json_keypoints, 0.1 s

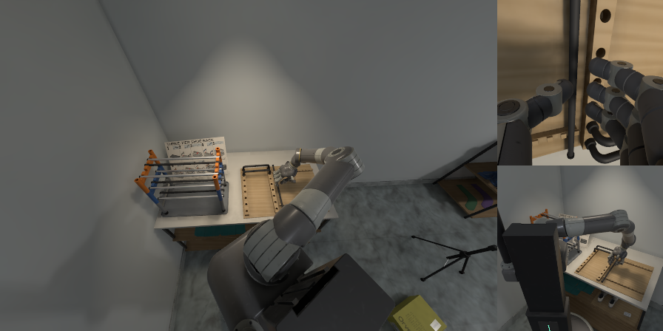R 421 -448 81, 16 28 -94, 47 82 33, 15, tips 0 -20 176, 30 18 178, 0 18 178, -30 18 178. Base. Head -35 50. Camera 3 113 1060, 52 -36 -77, -57 -82 0
{"arm": {"points": [401.6, -482.3, 194.2, 413.1, -462.6, 75.1, 429.6, -433.9, 86.6], "thumb": [0.0, -20.4, 175.8], "index": [30.3, 18.2, 177.9], "middle": [0.0, 17.9, 178.1], "ring": [-30.3, 18.1, 177.8]}, "base": [0.0, 0.0, 0.000], "head": [-0.608, 0.878]}

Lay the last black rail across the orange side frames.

{"arm": {"points": [403.3, -481.5, 183.1, 414.7, -462.1, 64.0, 431.4, -433.4, 75.4], "thumb": [0.0, -20.7, 175.6], "index": [30.3, 18.6, 178.0], "ring": [-30.3, 18.5, 177.9]}}
